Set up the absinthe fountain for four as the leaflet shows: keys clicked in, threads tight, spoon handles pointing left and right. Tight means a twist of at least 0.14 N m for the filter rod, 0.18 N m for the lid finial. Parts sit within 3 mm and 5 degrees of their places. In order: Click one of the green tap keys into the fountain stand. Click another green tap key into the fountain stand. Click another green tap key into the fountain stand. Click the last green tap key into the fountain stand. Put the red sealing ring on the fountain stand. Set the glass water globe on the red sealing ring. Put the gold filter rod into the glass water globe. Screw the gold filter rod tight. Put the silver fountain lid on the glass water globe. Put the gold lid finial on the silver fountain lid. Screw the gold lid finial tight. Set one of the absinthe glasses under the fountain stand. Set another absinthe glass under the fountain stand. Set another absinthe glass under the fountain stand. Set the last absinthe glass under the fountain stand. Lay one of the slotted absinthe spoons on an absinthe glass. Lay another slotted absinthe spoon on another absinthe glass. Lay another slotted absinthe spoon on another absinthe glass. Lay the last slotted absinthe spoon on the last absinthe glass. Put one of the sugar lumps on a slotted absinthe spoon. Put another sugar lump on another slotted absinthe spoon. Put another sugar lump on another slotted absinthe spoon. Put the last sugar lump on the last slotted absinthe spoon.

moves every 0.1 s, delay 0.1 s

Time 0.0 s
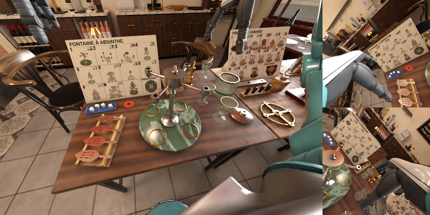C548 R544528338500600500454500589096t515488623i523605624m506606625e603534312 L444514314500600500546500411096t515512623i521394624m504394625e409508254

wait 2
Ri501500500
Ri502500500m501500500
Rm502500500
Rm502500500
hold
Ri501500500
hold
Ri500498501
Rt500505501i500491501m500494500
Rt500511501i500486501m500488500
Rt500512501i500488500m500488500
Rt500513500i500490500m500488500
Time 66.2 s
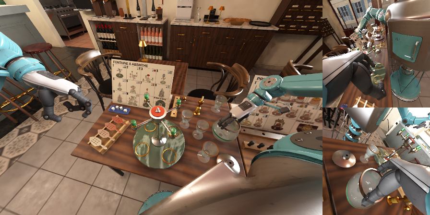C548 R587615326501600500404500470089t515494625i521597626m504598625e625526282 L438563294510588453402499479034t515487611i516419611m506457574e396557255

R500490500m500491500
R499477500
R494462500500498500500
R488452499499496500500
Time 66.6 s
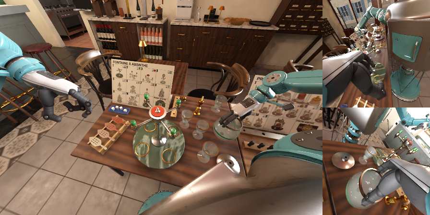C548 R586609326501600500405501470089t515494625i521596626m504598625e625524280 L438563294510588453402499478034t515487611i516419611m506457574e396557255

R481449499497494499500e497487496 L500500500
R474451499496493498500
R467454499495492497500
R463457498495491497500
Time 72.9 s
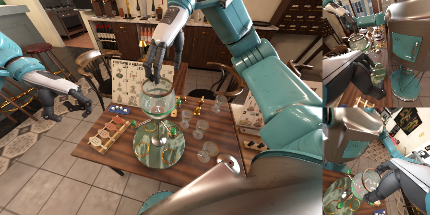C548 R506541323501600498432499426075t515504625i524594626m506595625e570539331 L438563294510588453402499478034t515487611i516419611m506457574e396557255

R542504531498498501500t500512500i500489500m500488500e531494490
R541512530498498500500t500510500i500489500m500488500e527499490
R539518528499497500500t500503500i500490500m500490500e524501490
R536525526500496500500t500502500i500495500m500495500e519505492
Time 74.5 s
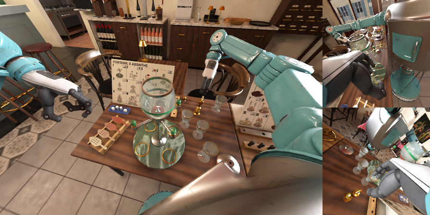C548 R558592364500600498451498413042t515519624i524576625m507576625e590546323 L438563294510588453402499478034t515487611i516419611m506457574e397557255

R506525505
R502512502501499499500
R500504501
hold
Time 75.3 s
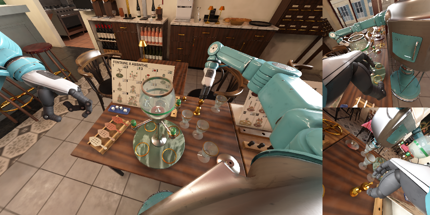C548 R560604367500600500453499412042t515519624i524576625m507576625e587550324 L438563294510588453402499478034t515487611i516419611m506457574e397557255

R499525500t500503500i500498500m500498500
R500523500t500505500i500496500m500496500
R500519500i500496500m500496500e497504500
R500512500501500500500t500504500i500496500m500496500
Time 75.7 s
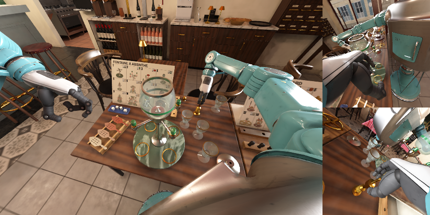C548 R560614366500600499453499412036t515522624i524573625m507573625e586555324 L438563294510588453402499479034t515487611i516419611m506457574e397557255

Rt500504500i500496500m500496500
Rt500504500i500496500m500496500
Rt500504500i500496500m500496500
Rt500504500i500496500m500496500
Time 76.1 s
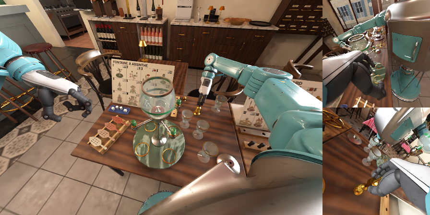C548 R560615366500600500453500412027t515526624i524568625m507568625e586555324 L438563294510588453402499479034t515487611i516419611m506457574e396557255

Rt500504500i500496500m500496500
Rt500499500i500496500m500496500
Rt500499500i500501500m500496500
Rt500504499i500499500m499500500
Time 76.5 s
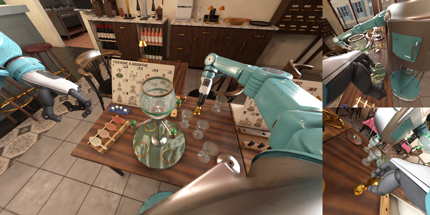C548 R560615366500600500453500412022t515527625i524565625m507564625e586555324 L438563294510588453402499478034t515487611i516419611m506457574e397557255

Rt501511497i500497499m499499499
Rt501516496i499494498m500497498
Rt501511498i499495499
R500498500t501509498
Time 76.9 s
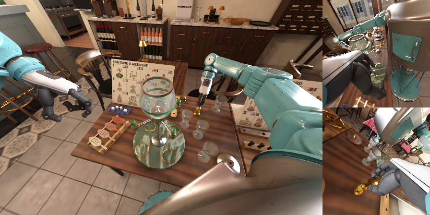C548 R560615366500600500453500412019t515530624i524565625m506564625e586555324 L438563294510588453402499478034t515487611i516419611m506457574e397557255

R500488500
R499476498i499494498
R496463491501501499500t501510497m499495498
R493454483502502499500t501511497
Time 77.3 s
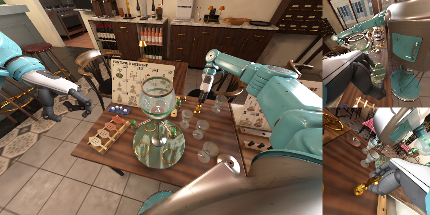C548 R559609366500600500453500412020t515530624i524565625m507564625e587553324 L438563294510588453402499478034t515487611i516419611m506457574e397557255

R491450477502503498500t501512496i499493498m500494498
R489451475502503498500t501513496m500494498
R487452474502503498500e517483489
R486452473501503498500e513483491
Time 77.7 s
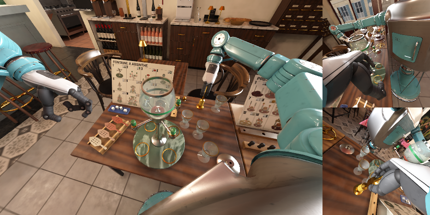C548 R556591358503600504450505413019t515530624i524565625m506564625e598546319 L438563294510588453402499478034t515487611i516419611m506457574e396557255

R485453472501503498500
R484453473501503499500
R483453474501503499500
R482453474500503499500
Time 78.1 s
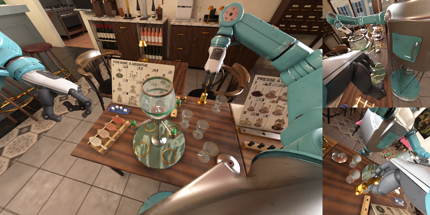C548 R549568345506600507446509416019t515530624i524565625m506564625e602540316 L438563294510588453402499478034t515487611i516419611m506457574e397557255

R480453476499503499500
R478453478499502499500
R477454479499502499500e483480510
R475454480499502500500e480476510
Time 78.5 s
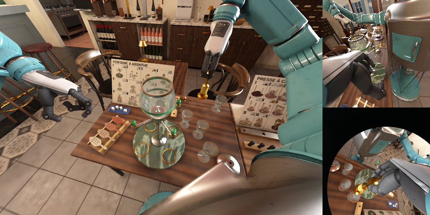C548 R541548335508599507444511418019t515530624i524565625m506564625e597535319 L438563294510588453402499479034t515487611i516419611m506457574e397557255

R473454482498501501500e475475510
R471456484e472473509
R468458485498500501500
R465460486497499502500
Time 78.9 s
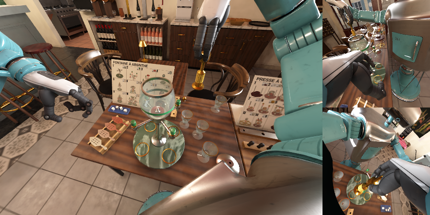C548 R529529327508600505442509419019t515530624i524565625m506564625e587524323 L438564294510588453402499479034t515487611i516419611m506457574e396557255

R461463486497497503500
R458469485498496503500
R453478486498494504500e459481502
R452489487498493504500e462488501
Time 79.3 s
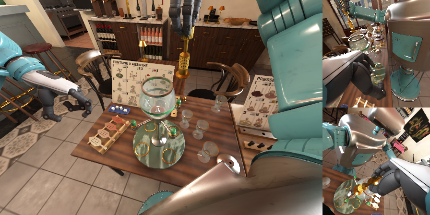C548 R512514320504600501446504416019t515530624i524565625m506564625e570514326 L438563294510588453402499479034t515487611i516419611m506457574e396557255

R462510490499494503500e476500503
R475529494500496503500
R488540498500498502500
R497542500
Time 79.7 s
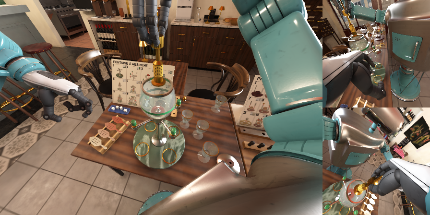C548 R497521317500600500453500412019t515530624i524565625m506564625e560513327 L438563294510588453402499479034t515487611i516419611m506457574e397557255

R500543500
R500542500e514522504
R500535500e512516502
R501526500
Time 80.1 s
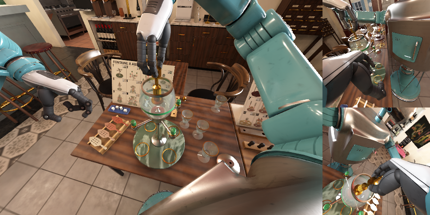C548 R496539317500600500453500412019t515530624i524565625m506564625e565524330 L438563294510588453402499478034t515487611i516419611m506457574e397557255

R501514500
R500505500
hold
Rt500512497i499492498
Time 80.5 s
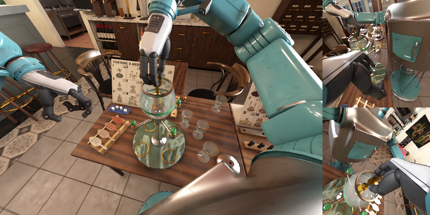C548 R497544317500600500453500412019t515530624i524565625m506564625e567527330 L438563294510588453402499478034t515487611i516419611m506457574e396557255

hold
R501500501498500501500
R501502501
R501504501498500501500
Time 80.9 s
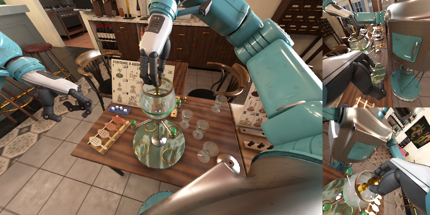C548 R497545317499600499453498412019t514530624i524564625m506564625e567528330 L438563294510588453402499478034t515487611i516419611m506457574e397557255

R500505500
R500505500
R500505500
R500506500
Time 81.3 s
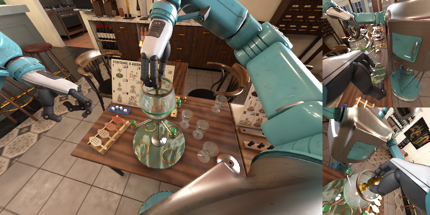C548 R497547317498600497453497412019t514530624i524564625m506564625e568529330 L438563294510588453402499478034t515487611i516419611m506457574e397557255

R500506500
hold
hold
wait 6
R500500500500521499500t502515495i498491497m500493497
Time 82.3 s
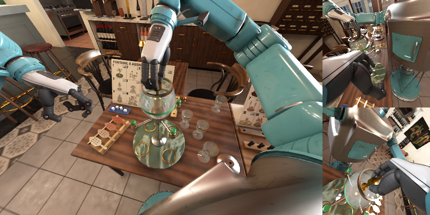C548 R497549317498600498453497412019t514530624i524564625m506564625e569531331 L438563294510588453402499478034t515487611i516419611m506457574e397557255

R500500500500543499500t503517495i498490497m500492497
R501500500499553499500t503519495i498489497m500491497
R500500501499553499500e539490484
R500500501499553499500t503519494
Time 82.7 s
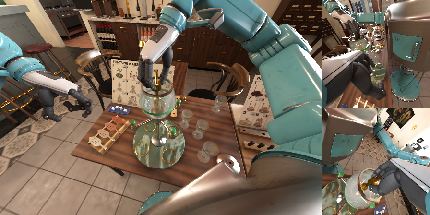C548 R497549317499600498416498445019t514530624i524564625m507564625e580530327 L438563294510588453402499478034t515487611i516419611m506457574e396557255

R500500500499553500500
R500500500499553500500
R500500500499554499500
R499500500499554499500e487473499
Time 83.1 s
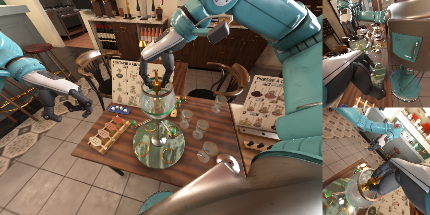C548 R497549317499600498402500520018t515530625i524564625m507563625e589524322 L438564294510588453402499478034t515487611i516419611m506457574e396557255

R499500501499553499500
R499500501499553499500
R499500501499554499500e457466500
R499500501500554499500e455460493
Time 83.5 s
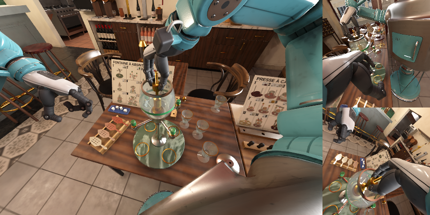C548 R497549317499600497437502577018t515529625i524563625m507563625e579512323 L438564294510588453402499479034t515487611i516419611m506457574e396557255

R499500500500554498500e455451481
R499500500499554498500e457450473
R500500501499554499500e459459471
R500500501499554499500e460471475
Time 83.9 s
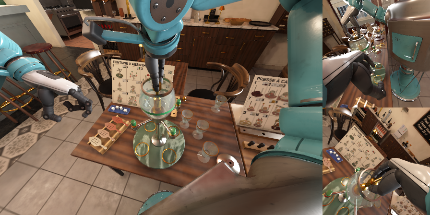C548 R497549317499600498520503598018t514529625i524562625m507562625e561493316 L438563294510588453402499479034t515487611i516419611m506457574e397557255

R500500501499554498500e461478475
R499500501499553499500e465486481
R499500501499553499500t505521493i498492497m499493497
R500500501499553499500e476501495
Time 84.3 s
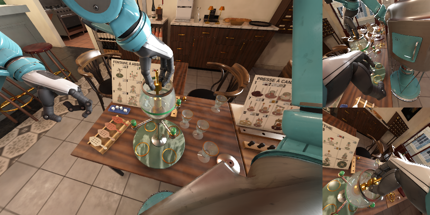C548 R497549317499600498583502555018t513529625i524562625m507562625e546483306 L438563294510588453402499479034t515487611i516419611m506457574e397557255

R500501501498549499500t505517495i499494497m500494497e475491481
R499500501499531500500t502507498i500498499m500498499e482488478
Rt500499500i501500500m501501500
Ri500501500m500501500
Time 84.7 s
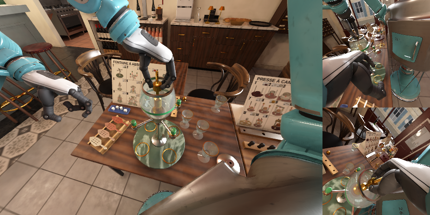C548 R497549317499600498600501494019t513529624i524563625m506563625e537480299 L438563294510588453402499479034t515487611i516419611m506457574e397557255

Rt500498500i500502500m500502500
Rt501499500i500503500m500502500
Rt501496500i500505501m500504500
Rt501497500m500505500
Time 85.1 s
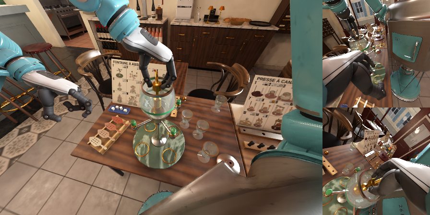C548 R497549317499600498600501492024t513526625i524564625m507565625e536480299 L438563294510588453402499479034t515487611i516419611m506457574e397557255

Rt501499500m500503500
Rt501501500
Rt501501500i500501500
hold
R500501500t501500500
hold
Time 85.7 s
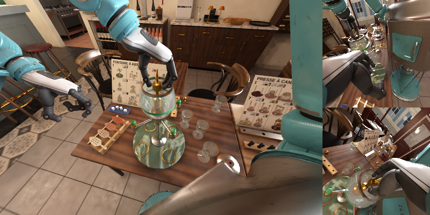C548 R497549317498600498600501492030t514524625i524569626m507569625e536480299 L438563294510588453402499478034t515487611i516419611m506457574e396557255

hold
R500500500500478500500e509502506
R500500500500456501500t500501500i500499500
R500500500501446501500m500499500
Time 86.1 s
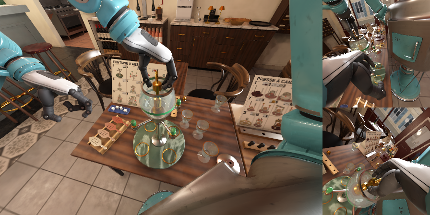C548 R497549317499600498600501504030t515524625i524569626m507569625e538480300 L438563294510588453402499478034t515487611i516419611m506457574e397557255

R500499499501446501500
R500499499501446501500
R500500500501446502500
R500500500500446502500e546517520
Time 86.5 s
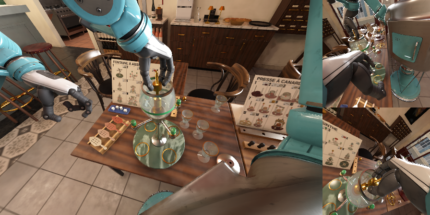C548 R497549317499600498566502575028t515525625i524568626m507569625e550480302 L438563294510588453402499478034t515487611i516419611m506457574e397557255

R500500500500446501500
R500500501501446501500
R500500500501446502500e552532514
R501500500500446502500
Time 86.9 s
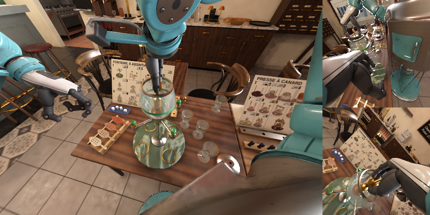C548 R496549317499600498492502600028t515525625i524568626m507568625e570489310 L438563294510588453402499478034t515487611i516419611m506457574e397557255

R501500500500446501500
R501501501500446501500e537540507
R500501501500446501500
R500500500500447502500
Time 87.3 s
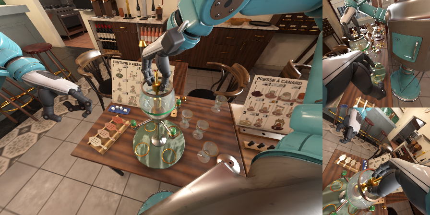C548 R497549317499600498422501563028t515525625i524568626m507568625e589505314 L438563294510588453402499478034t515487611i516419611m506457574e396557255

R500500500500448502500
R500500501500448501500
R499501501501446501500t500503500i500497500m500498500e481513516
R499501500501445501500t500506500i500494500m500496500
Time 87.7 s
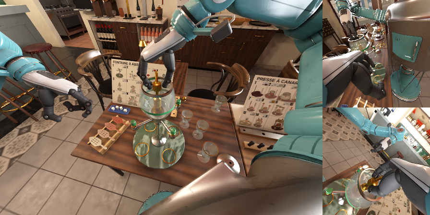C548 R497549317499600498400499491028t515525625i524568626m507568625e591517319 L438563294510588453402499478034t515487611i516419611m506457574e396557255

R500500500501447501500m500496500
R500500500500465501500t500505500i500499500m500496500
Rt500503499i499497499m500499500
R500500500500498500500t500510497i499493498m500497499
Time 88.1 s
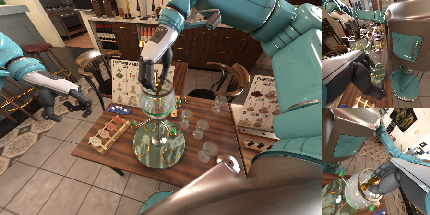C548 R497549317498600497429497429022t516528625i524565626m507565625e579521326 L438564294510588453402499479034t515487611i516419611m506457574e397557255

R500501500500502500500t500517494i498489497m499494497e502496498
R500501500500520499500t500517495m499493497e516494492
R500500500500541498500t500517495
R500500500500552499500t502519494i498489497m500493498
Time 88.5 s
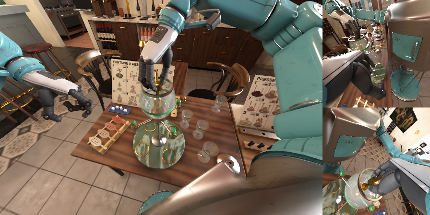C548 R497549317499600497423498437019t515530624i524564626m506564624e582520324 L438563294510588453402499479034t515487611i516419611m506457574e397557255

R499500501500555499500e526486481
R499500501499554499500
R499500501499553500500m500493497
R499500501499552500500e495473489
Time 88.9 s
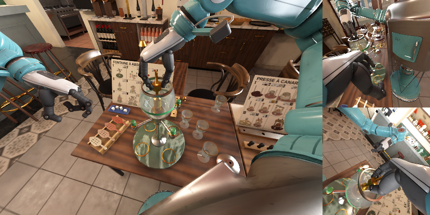C548 R497549317500600498400500509018t515530624i524563626m506563625e592514317 L438563294510588453402499478034t515487611i516419611m506457574e396557255

R499500501499552499500
R499500501499554499500
R499500501499555499500e460458491
R499500501500555498500e452462493
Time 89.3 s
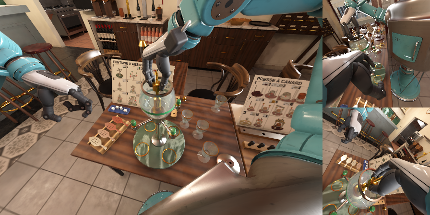C548 R497549317499600497435501576018t514529624i524562626m506563624e586501314 L438563294510588453402499479034t515487611i516419611m506457574e396557255

R499500501500555498500
R499500501499555498500
R500500501499555499500
R500500501499555498500t505521493m500494498e452483487
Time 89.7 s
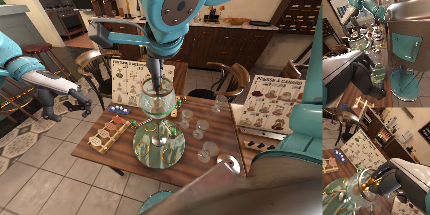C548 R497549317498600498510502600018t513529624i524562625m506563624e565487310 L438563294510588453402499479034t515487611i516419611m506457574e397557255

R500500501499556498500
R500500501499556498500e461494490
R500500501498555499500
R500500500498553499500
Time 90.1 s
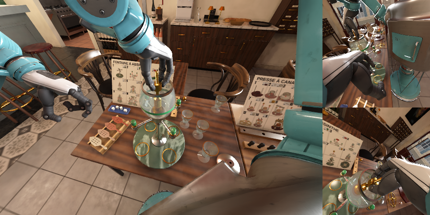C548 R497549317499600499579502561018t513529624i524562625m506563624e547482305 L438563294510588453402499479034t515487611i516419611m506457574e397557255

R500501500498551498500e475497489
R499500500498539499500t503511498i499496499m500497499e478489479
R499500500499519500500t501500500i500501500m500500501
Rt500499500m500501500
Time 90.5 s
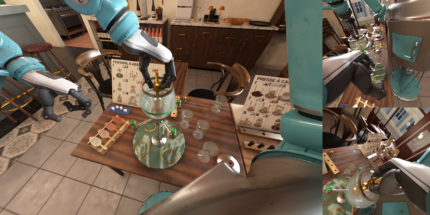C548 R497549317500600498600500496019t513529624i524562626m506563625e537481300 L438563294510588453402499479034t515487611i516419611m506457574e397557255

Rt500498500i500501500m500501500
R499500500500499501500t500498500i500502500m500502499
Rt501498500i500503500m500503500
Rt501497500i500506500m500505500
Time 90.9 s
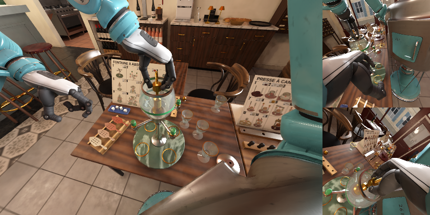C548 R497549317499600498600501492023t513526625i524564626m506565625e536480299 L438563294510588453402499479034t515487611i516419611m506457574e397557255

Rt502498500m500505500
Ri500503500m500502500
R500500500500497500500t501500500
R500500500500478500500e509502506
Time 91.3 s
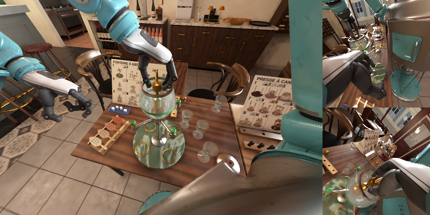C548 R497549317498600498600501493031t514524625i524569626m506570625e536480299 L438563294510588453402499478034t515487611i516419611m506457574e397557255

R500500500500457501500t500501500i500499500m500498501
R500500500500448501500
R500499499501446501500m500499500
R500500499501446502500
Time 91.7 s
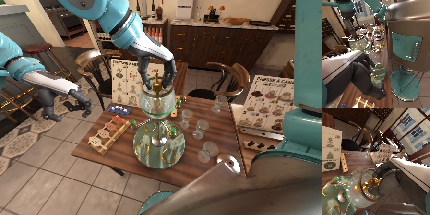C548 R497549317499600497590502543029t515524625i524569626m506569626e542480301 L438563294510588453402499478034t515487611i516419611m506457574e397557255

R501500500501446502500e542510515
R501500501501446501500
R500500501501446501500
R499500500500446501500e550534525
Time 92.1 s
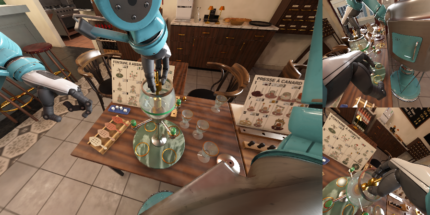C548 R497549317499600498541503591029t515525625i524569626m506568625e559483306 L438563294510588453402499478034t515487611i516419611m506457574e396557255

R500500500500446501500
R501501501500447502500
R501501500500446502500
R501500499500446501500e538539505
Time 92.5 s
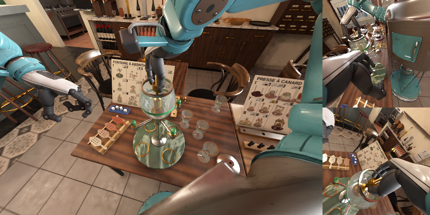C548 R496549317499600498454502589029t515525625i524569626m506568625e580499315 L438563294510588453402499478034t515487611i516419611m506457574e396557255

R500500500501446501500
R500500501500447501500
R500501501500448501500
R499501501500447502500
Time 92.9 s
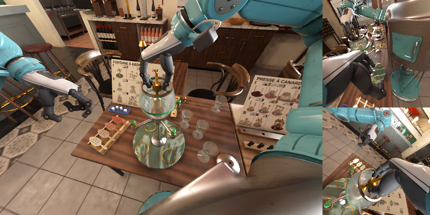C548 R497549317499600498404500529029t515525625i524569626m506568625e592514317 L438563294510588453402499478034t515487611i516419611m506457574e396557255

R499500500500446501500t500503500i500497500m500498500e481513515
R500500500500445501500t500506500i500494500m500495500
R499500500501448501500i500494500e466506517
R499500500500465501500t500505500i500494500m500495500
